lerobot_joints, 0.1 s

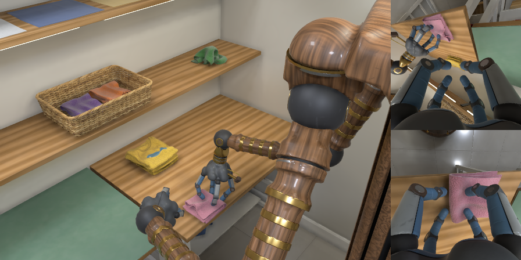R joints -31 13 16 73 10 -82 -32, 604 1 27, 0 24 -97, 70 69 17, 66, tips 0 -43 179, 43 0 178, 0 43 179, -43 0 179. L joints 107 47 -119 106 81 -43 -66, 568 303 209, 51 -60 -61, -26 57 -78, 37, tips 0 29 179, 29 0 179, 0 -28 179, -29 0 179. Torso joints 581. Base. Camera -220 915 1196, 59 -59 -55, -72 -70 -3
{"right_j1.pos": -30.6, "right_j2.pos": 13.4, "right_j3.pos": 16.2, "right_j4.pos": 73.1, "right_j5.pos": 10.1, "right_j6.pos": -82.5, "right_j7.pos": -31.5, "right_grip.pos": 34, "right_thumb_x.pos": 0.0, "right_thumb_y.pos": -43.0, "right_thumb_z.pos": 178.9, "right_index_x.pos": 43.1, "right_index_y.pos": 0.3, "right_index_z.pos": 178.5, "right_middle_x.pos": 0.4, "right_middle_y.pos": 43.0, "right_middle_z.pos": 178.9, "right_ring_x.pos": -43.2, "right_ring_y.pos": 0.1, "right_ring_z.pos": 178.8, "left_j1.pos": 107.0, "left_j2.pos": 46.6, "left_j3.pos": -119.1, "left_j4.pos": 106.2, "left_j5.pos": 81.1, "left_j6.pos": -42.8, "left_j7.pos": -65.8, "left_grip.pos": 19, "left_thumb_x.pos": 0.0, "left_thumb_y.pos": 28.7, "left_thumb_z.pos": 178.9, "left_index_x.pos": 28.7, "left_index_y.pos": 0.2, "left_index_z.pos": 178.6, "left_middle_x.pos": -0.3, "left_middle_y.pos": -28.4, "left_middle_z.pos": 179.0, "left_ring_x.pos": -28.8, "left_ring_y.pos": 0.0, "left_ring_z.pos": 179.1, "t1.pos": 580.6, "forward.pos": 0.0, "left.pos": 0.0, "turn_left.pos": 0.0}

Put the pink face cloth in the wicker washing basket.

{"right_j1.pos": -30.5, "right_j2.pos": 13.3, "right_j3.pos": 16.3, "right_j4.pos": 72.9, "right_j5.pos": 10.7, "right_j6.pos": -82.1, "right_j7.pos": -31.9, "right_grip.pos": 33, "right_thumb_x.pos": 0.0, "right_thumb_y.pos": -41.0, "right_thumb_z.pos": 178.9, "right_index_x.pos": 42.1, "right_index_y.pos": 0.3, "right_index_z.pos": 178.5, "right_middle_x.pos": 0.4, "right_middle_y.pos": 41.0, "right_middle_z.pos": 178.9, "right_ring_x.pos": -41.1, "right_ring_y.pos": 0.1, "right_ring_z.pos": 178.8, "left_j1.pos": 107.0, "left_j2.pos": 46.6, "left_j3.pos": -119.1, "left_j4.pos": 106.2, "left_j5.pos": 81.1, "left_j6.pos": -42.8, "left_j7.pos": -65.7, "left_grip.pos": 19, "left_thumb_x.pos": 0.0, "left_thumb_y.pos": 28.8, "left_thumb_z.pos": 178.9, "left_index_x.pos": 29.2, "left_index_y.pos": 0.2, "left_index_z.pos": 179.0, "left_middle_x.pos": -0.3, "left_middle_y.pos": -28.7, "left_middle_z.pos": 179.2, "left_ring_x.pos": -29.2, "left_ring_y.pos": 0.0, "left_ring_z.pos": 179.2, "t1.pos": 580.6, "forward.pos": 0.1, "left.pos": 0.0, "turn_left.pos": 0.0}
